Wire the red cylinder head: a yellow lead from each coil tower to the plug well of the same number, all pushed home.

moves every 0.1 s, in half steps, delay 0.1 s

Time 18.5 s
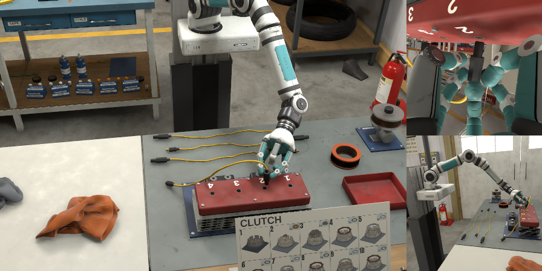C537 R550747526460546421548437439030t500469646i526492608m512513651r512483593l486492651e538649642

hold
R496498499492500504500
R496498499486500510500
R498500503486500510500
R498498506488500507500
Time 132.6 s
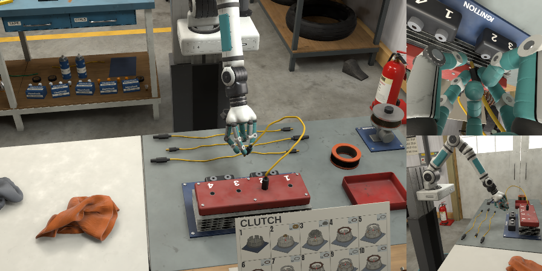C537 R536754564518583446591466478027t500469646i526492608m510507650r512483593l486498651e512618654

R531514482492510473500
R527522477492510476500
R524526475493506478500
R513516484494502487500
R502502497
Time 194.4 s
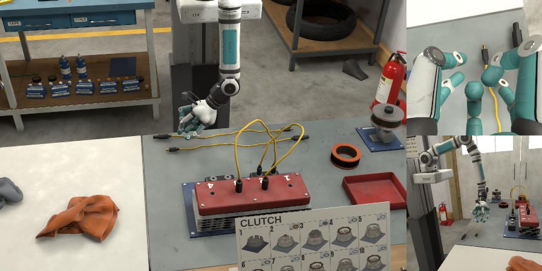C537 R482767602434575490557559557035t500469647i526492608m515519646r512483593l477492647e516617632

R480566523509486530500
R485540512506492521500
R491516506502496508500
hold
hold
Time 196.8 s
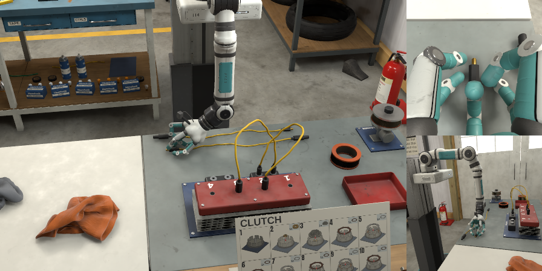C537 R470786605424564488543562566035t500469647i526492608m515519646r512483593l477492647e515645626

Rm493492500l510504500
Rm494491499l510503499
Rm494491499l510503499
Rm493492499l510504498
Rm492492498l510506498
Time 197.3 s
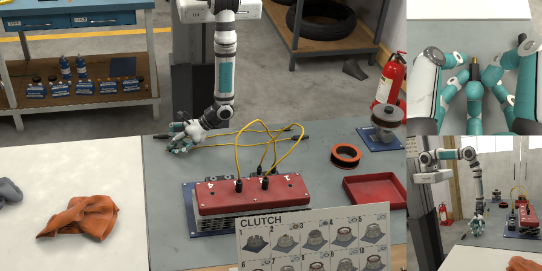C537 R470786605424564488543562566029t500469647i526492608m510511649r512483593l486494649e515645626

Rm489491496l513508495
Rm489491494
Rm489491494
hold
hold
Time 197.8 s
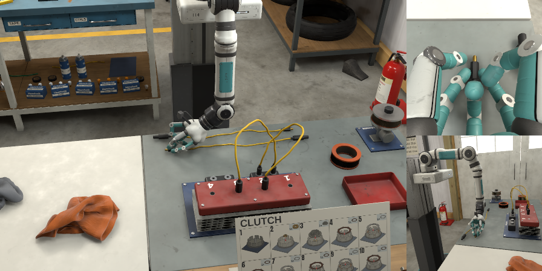C537 R470786605424564488543562566028t500469647i526492608m509510651r512483593l489494651e515645626

R500484500497502498500
R502466497489504498500
R507454493477508495500
R514450490468512491500
R520450484463514487500
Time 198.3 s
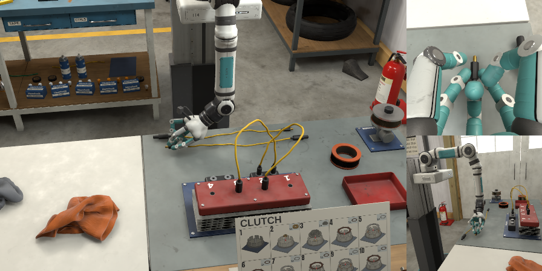C537 R471780604425565485546567559028t500469647i526492608m509510651r512483593l489495651e515638627

R523454479459516485500
R525460476459518482500
R527464474460518481500
R528468473461518479500
R528470473462518477500
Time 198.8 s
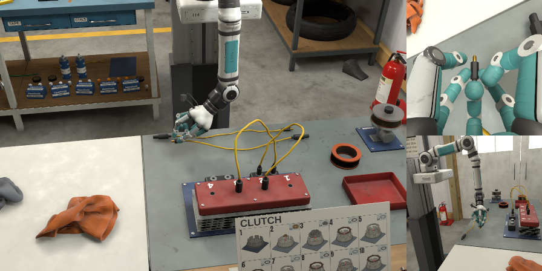C537 R478768597432567471563574523028t500469647i526492608m509510651r512483593l489495651e517625630

R528470473463518476500
R529472474464518474500
R530476472464518471500
R530476469466520472500
R528478468469520470500
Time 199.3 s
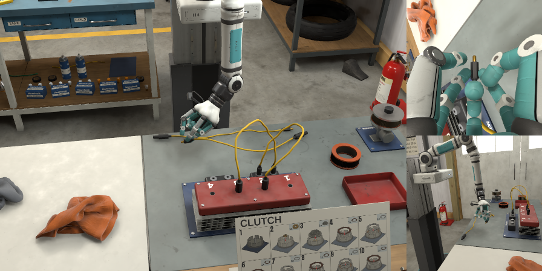C537 R487761589442570458580558487028t500469647i526492608m509510651r512483593l489495651e519617633

R529480467469520467500
R527480470471520468500
R528480468472520467500
R528484466474522463500
R526486464477522463500
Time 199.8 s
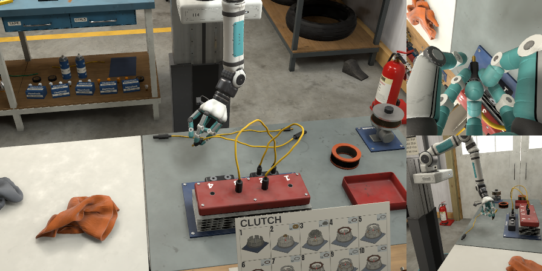C537 R496756580454572448587526458028t500469647i526492608m509510651r512483593l489496651e519611635

R526486464478522464500
R526488464479522462500
R524490463481522461500
R521492461482522462500
R520496458485524461500
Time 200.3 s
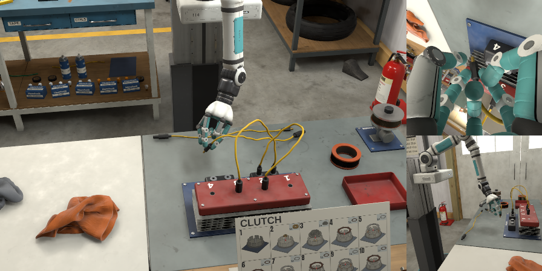C537 R504753569468575442577485438028t500469647i526492608m510510651r512483593l488496651e517609636

R517500456488524461500
R512504457489522462500
R505510460492518466500
R499512468495514475500
R495512475497512483500
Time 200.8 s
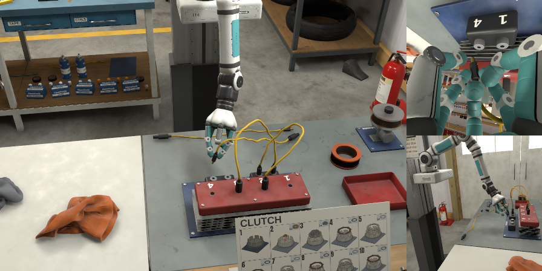C537 R509754557482577439552455428028t500469647i526492608m510510651r512483593l488497651e513612634

R497508486498506489500
hold
hold
R498496503
hold
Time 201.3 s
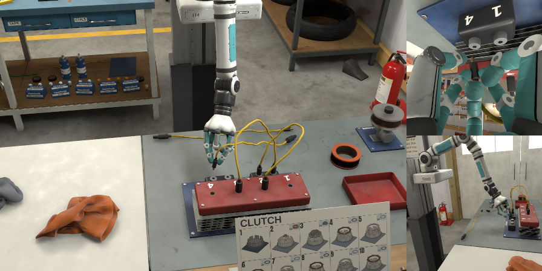C537 R509756553485578439544450426028t500469647i526492608m510510651r512483593l488497651e512614632

hold
hold
hold
hold
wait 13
R497504493503510492500
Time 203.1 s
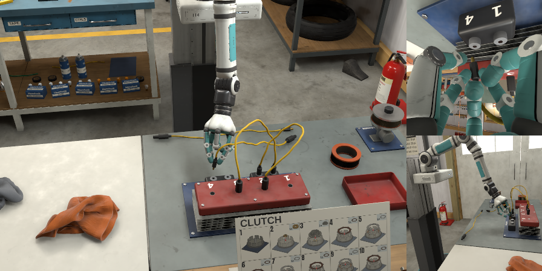C537 R509756553485578439544450426028t500469647i526492608m510510651r512483593l488497651e512614632

R497512486506520484500
R497514486506524480500
R497512491506522480500
R494510494506518484500
R495510497505514489500
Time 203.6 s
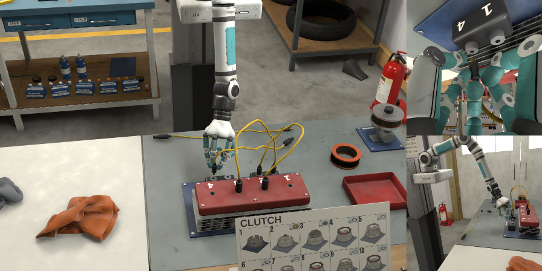C537 R509760550486582445523449417028t500469647i526492608m511510651r512483593l488496651e511617631

R498506499503508492500
R499502502
hold
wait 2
R498498503
hold
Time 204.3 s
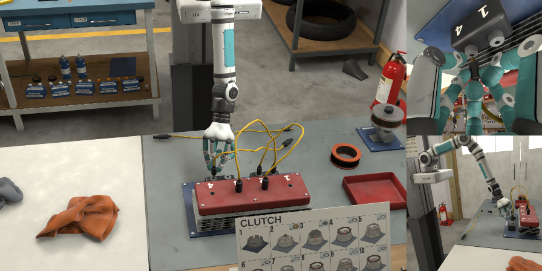C537 R509761550487584448517450415028t500469647i526492608m511510652r512483593l487496651e510618630

R498496503
hold
hold
hold
R498504503
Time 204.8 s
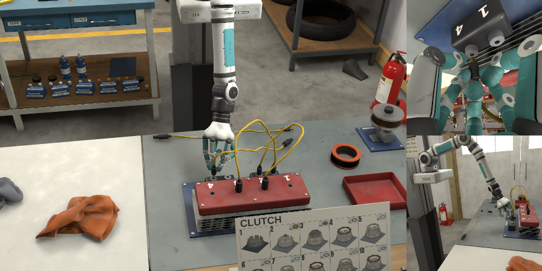C537 R509761550487584447517450415028t500469647i526492608m511510652r512483593l487496651e510618630

R497508501
R497510498
R497508498
R497508501
R498506503
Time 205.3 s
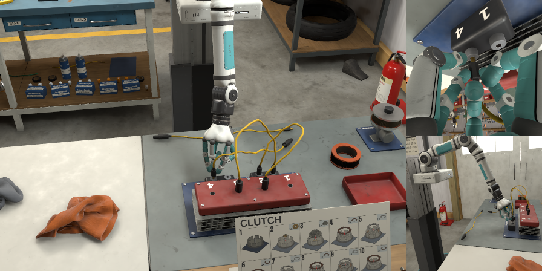C537 R508763549487584447517450415028t500469647i526492608m511510652r512483593l487496651e510620630

R498504506
hold
hold
hold
R498506503
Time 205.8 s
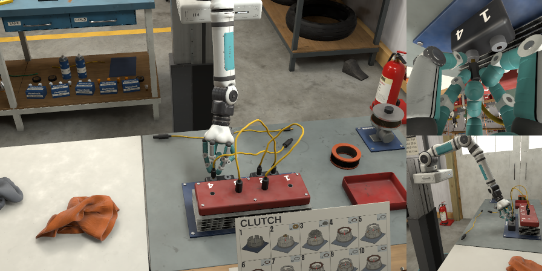C537 R508764550487584447517449415029t500469647i526492608m511510652r512483593l487497651e510621629

R499510504
R498512506
R498510503
R498510503
hold
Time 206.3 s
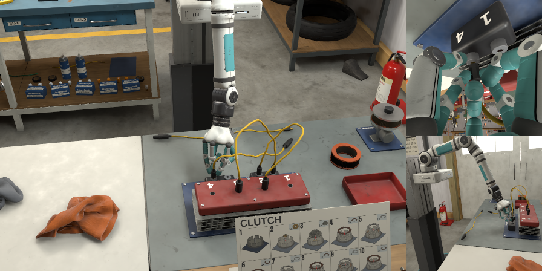C537 R508765550487584447517449416029t500469647i526492608m510512652r512483593l487498651e510622629

hold
hold
hold
hold
Rm505508501l490496501
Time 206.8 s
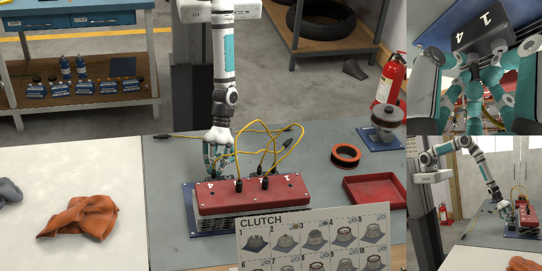C537 R509766550487584447517449416029t500469647i526492608m510512652r512483593l486499651e510622629

Rm505509501l491494501
Rm505510501l491493501
Rm506509500l490494500
Rm504505499l493497499
Rm502502498l496499498
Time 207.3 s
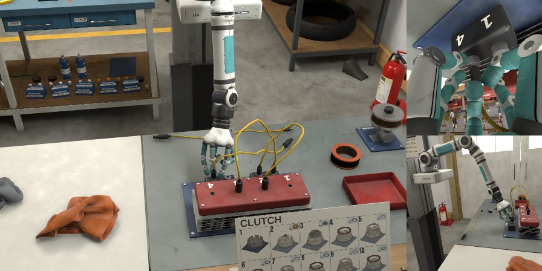C537 R508767550487584447517450415036t500469647i526492608m515521653r512483593l478493652e510623629

R498498503m499499497l500500497
Rm498498497l503501496
Rm498497496
hold
hold
R499488497495500511500
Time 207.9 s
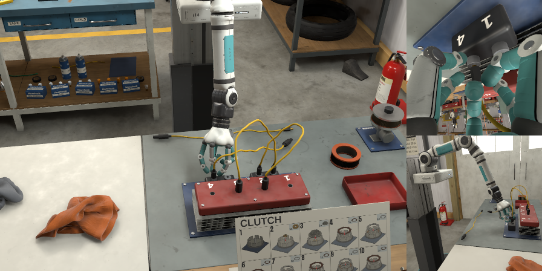C537 R508767550487584448517450415035t500469647i526492608m514519647r512483593l477492647e510623629

R502480494493502522500
R503476492492504523500
R503478492492504523500
R501486496494502516500
hold
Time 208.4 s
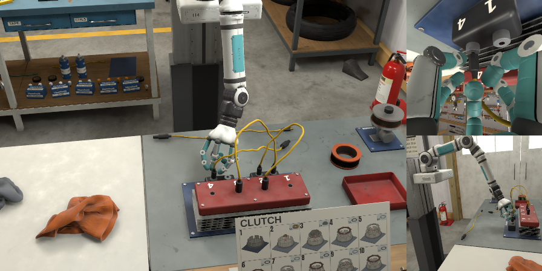C537 R509762548472577443524448418035t500469647i526492608m514519647r512483593l477492647e516623630

hold
hold
hold
Rm493491500l510503500
hold
Rl510503500
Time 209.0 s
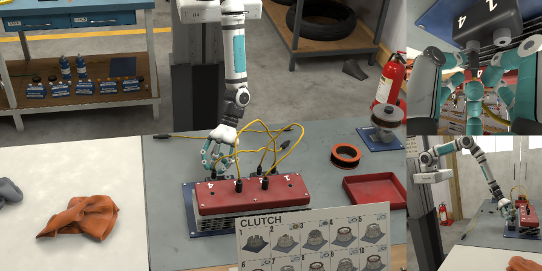C537 R509762548471576443525448418034t500469647i526492608m514518647r512483593l478493647e517623630

Rm492489497l513504497
Rl511504497
Rm495493497
Rm492490494l513505494
Rm488486490l517507489
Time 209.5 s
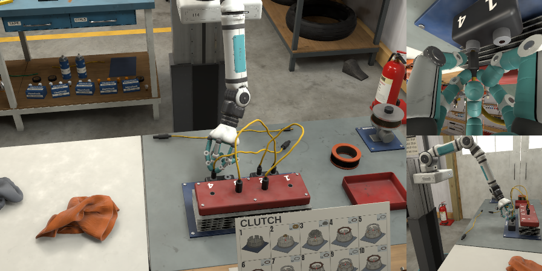C537 R509762547471576442525448418026t500469647i526492608m507508647r512483593l490496647e517623630

Rm486485488l520509486
R498500503m485484486
Rm484485485l519511485
Rm483486485l519512485
R498502503
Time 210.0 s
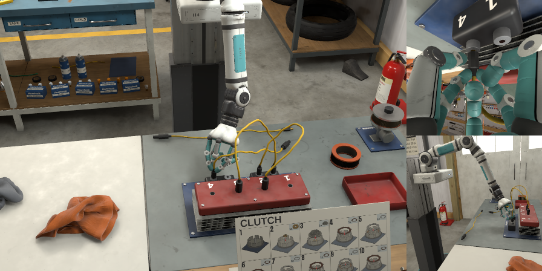C537 R509762548471576442525448418025t500469647i526492608m507507647r512483593l491496647e517623630

R498514506
R498528511
R498538513
R497544515m498490495l510499495
R499548516m499482492l518495491
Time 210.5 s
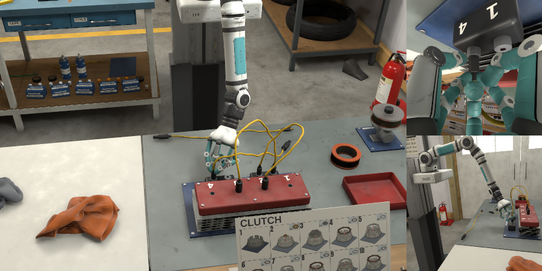C537 R509765549470576442525447419027t500469647i526492608m502513647r512483593l487501648e517626629

R499554516m500478491l521493490
R496552514
hold
hold
R494530506
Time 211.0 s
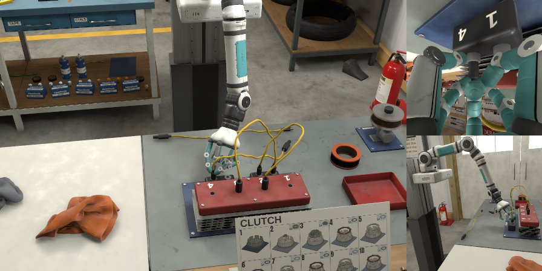C537 R509766550470573439525445421031t500469647i526492608m498518647r512483593l482507647e518629629

R491510499
R492494494
R493484496
R496488499l518499491
Rm494488492l514503492
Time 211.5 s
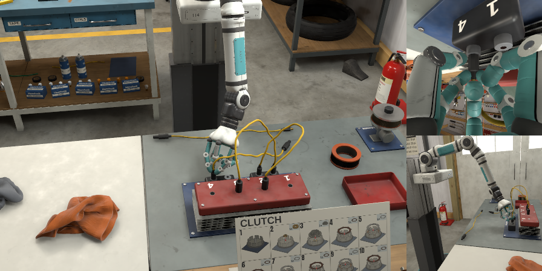C537 R508764547470576442525447419025t500469647i526492608m507507647r512483593l490495647e517625629

Rm493489492l513504492
Rm494488492l514503491
Rm494487492l514502491
Rm506509501l490497501
hold
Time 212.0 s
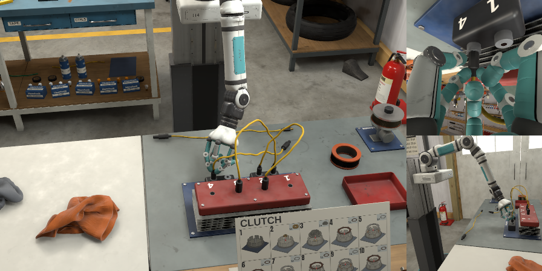C537 R508763547471576442525448418025t500469647i526492608m509504646r512483593l492493646e517624630

Rm505510501l489499500
Rm505510500l489499500
Rm503509500
Rm501506500l495501500
hold
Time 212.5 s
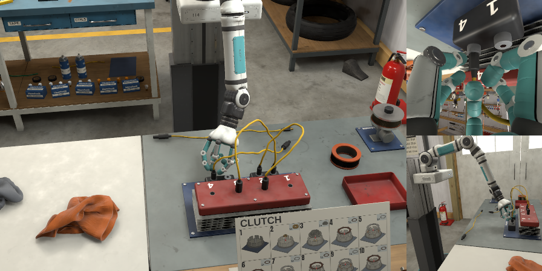C537 R508763548471576443525448418033t500469647i526492608m515516646r512483593l479491646e517624630

Rm499501500
hold
hold
R507494522
R519490544
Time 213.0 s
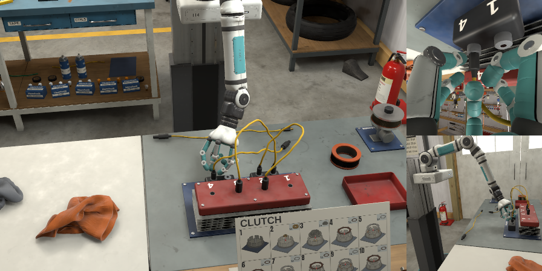C537 R508763548471576443525448418035t500469647i526492608m515519647r512483593l477492646e517624630

R531484566
R539478579
R540472584
R540468581
R535466574
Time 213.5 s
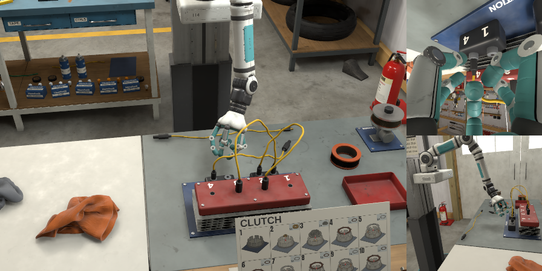C537 R517758565471576442525448418035t500469647i526492608m514519647r512483593l477492646e524615635

R529466565
R522472550
R514478533
R505488518
hold
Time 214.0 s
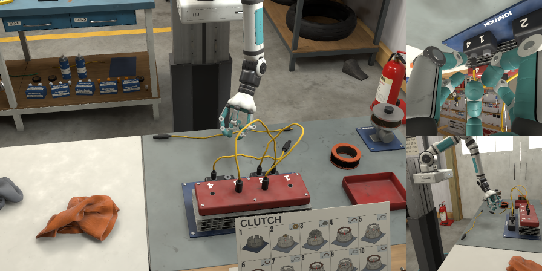C537 R525750581471576442525448418035t500469647i526492608m514519647r512483593l477492646e531605643

hold
hold
R514488512508500496500
R532478521517500489500
R546480528523502487500
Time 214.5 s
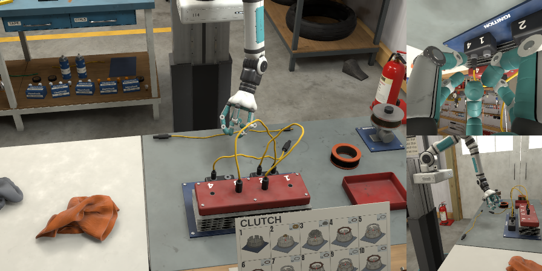C537 R527749582472578444524450417035t500469647i526492608m514519647r512483593l477492646e531603644

R554490531526502486500
R557496530526500486500
R550500526526500486500
R544502524523502487500
R541504522520502487500
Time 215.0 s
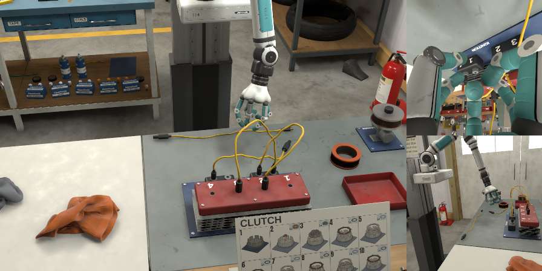C537 R541747590482592464518467407035t500469647i526492608m514519647r512483593l477492646e533597649

R539506521520500487500
R537508520522500488500
R536508519522502488500
R537512517522502488500
R537516517523500487500
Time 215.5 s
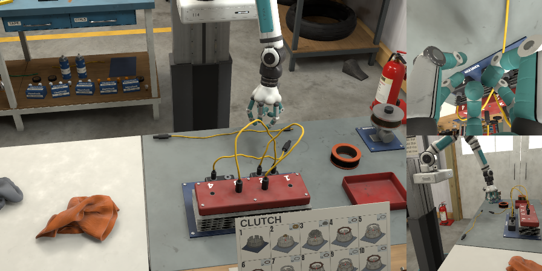C537 R553749596492598483514484402035t500469647i526492608m514519647r512483593l477492646e534598649

R539518517527500484500
R542524513535502480500
R546532511540502476500
R544544505545502472500
R539554499550502471500
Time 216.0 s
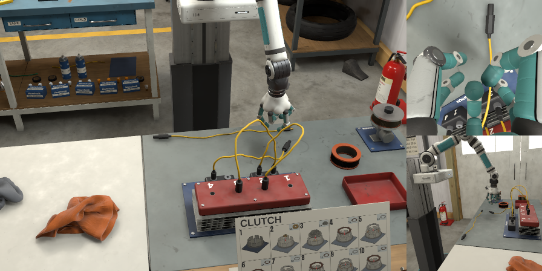C537 R565756600507599511512511401035t500469647i526492608m514519647r512483593l477492646e535609642

R526560493548502472500
R513560492543502476500
R505558496536502478500
R502554501528502483500
R499540504519502489500
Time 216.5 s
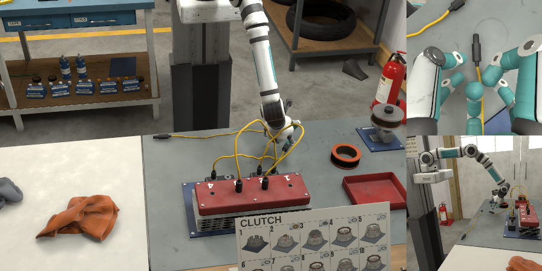C537 R573772599529582550517546413035t500469647i526492608m514519647r512483593l477492646e531643631

R499518504509502494500
hold
hold
R496496502500500500500
hold
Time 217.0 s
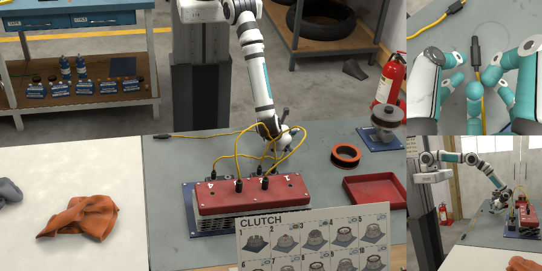C537 R574777600534575557519553418035t500469647i526492608m514519647r512483593l477492646e529655630

R497498501
hold
hold
R510510514500496500500
R521522523500492500500
R520530528500492500500
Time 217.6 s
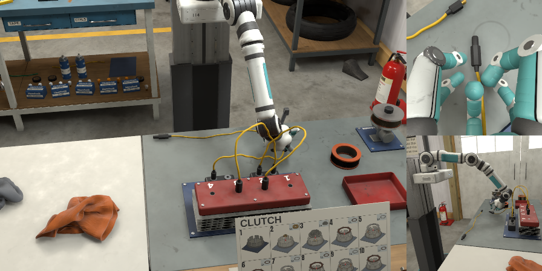C537 R574778600533575557520553418035t500469647i526492608m514519647r512483593l477492646e529656630

R517530525
R510526521
R504518515
hold
R499500504
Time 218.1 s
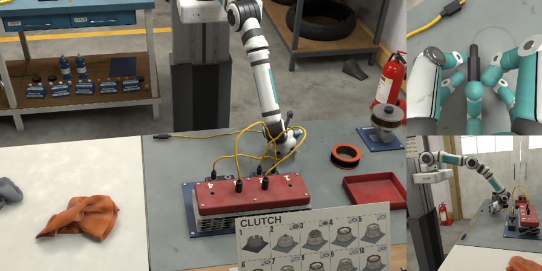C537 R579785606531575558523554419035t500469647i526492608m514519647r512483593l477492646e533662632

hold
hold
Rm494492500l510504500
Rm493491500
Rl510504500
Rm493491499l510503499
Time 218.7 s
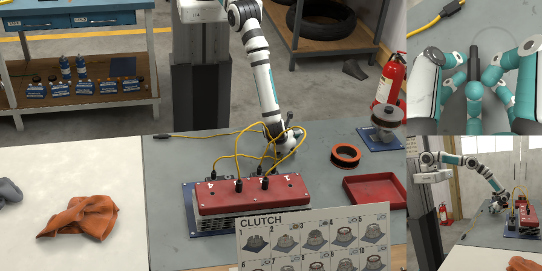C537 R579786606531575558523553419031t500469647i526492608m511515647r512483593l482494647e533662632

Rm493492499l510504499
Rm492493499l510505499
Rm490493497l509507498
R498500503m487491495l512509496
hold
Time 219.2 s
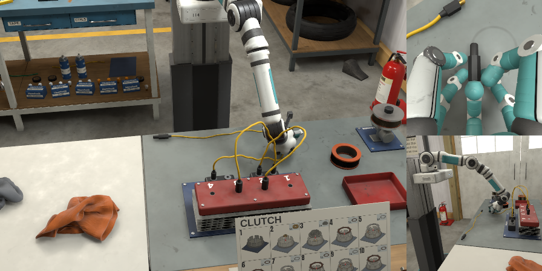C537 R579785606531575558523553419030t500469647i526492608m511513651r512483593l485493651e533662632

hold
R490486508498498496500
R477470509494496494500
R451452508489496491500
R426444511484494485500
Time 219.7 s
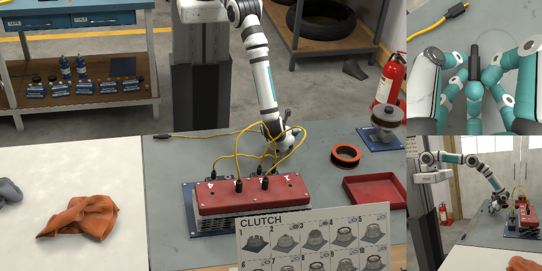C537 R577782607532576557526551418030t500469647i526492608m510514652r512483593l484494652e532656631

R408442511482490481500
R400446510481490482500
R396450508479490484500
R394452504478488486500
R393454499478488486500
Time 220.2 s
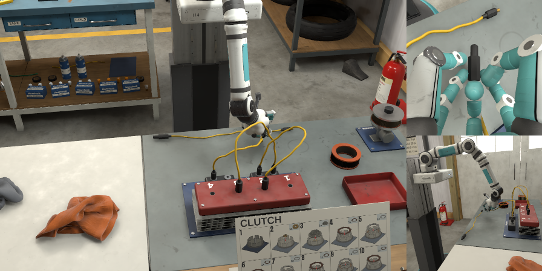C537 R553768609540579546538531413030t500469647i526492608m510514652r512483593l484495652e517629628

R392456496478488486500
R393456491477486487500
R393458487474486488500
R395458481473484487500
R397458475473484487500
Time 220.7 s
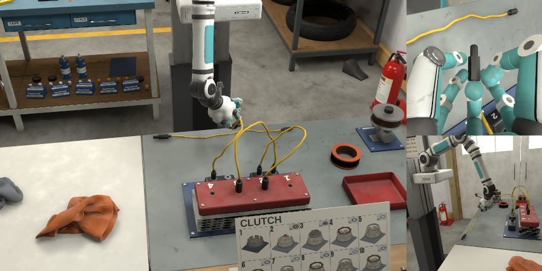C537 R524757606546582532551505414030t500469647i526492608m510514652r512483593l484495653e496614631

R401460465472484488500
R405460459469482489500
R410460447466480487500
R418462436463480487500
R430468425462480489500
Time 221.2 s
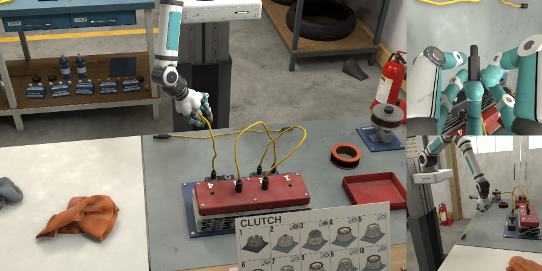C537 R497746595553583516563474427030t500469647i526492608m510513652r512483593l484495653e478607637

R442470414459480490500
R460474404457480488500
R475478400456482490500
R492484396457484493500
R508490395455486496500
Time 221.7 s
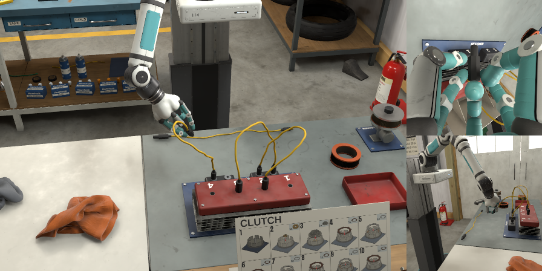C537 R483738569561579495570444456030t500469647i526492608m510513652r512483593l484495653e470613637

R522494395455486496500
R534498395455488499500
R541504398457492503500
R550508403459494504500
R554512416461494505500
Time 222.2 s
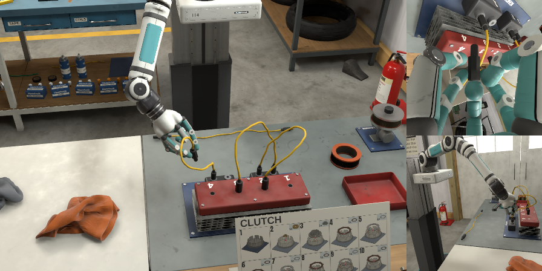C537 R489737539564572473573432492030t500469647i526492608m510513652r512483593l484495653e473627631

R552516429462496506500
R543518449470498506500
R532516471479498506500
R518508488489500502500
hold
